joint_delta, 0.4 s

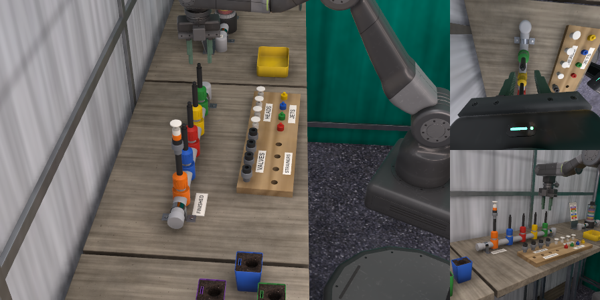R joints -20 45 45 0 90 74, 676 151 196, 0 0 -100, -81 -58 0, 40. Torso joints 404. Base. Camera -189 1369 1063, 43 -66 -62, -84 -53 -1

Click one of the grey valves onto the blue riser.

R436430613499457392500 B500500500
